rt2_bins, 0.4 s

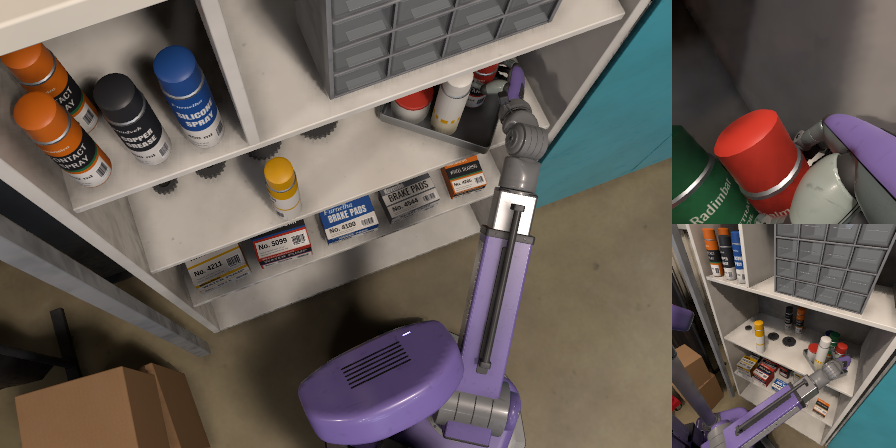R 705 249 133, 27 85 -46, 95 -31 -2, 54, tips 15 14 122, 21 82 123, 4 82 123, -14 82 119, -28 79 107. Camera -100 214 1513, 25 13 -96, 41 -91 -1

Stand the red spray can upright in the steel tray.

0 128 128 127 128 128 128 110 126 98 138 128 142 129 128 140 130 128 134 128 128 128 129
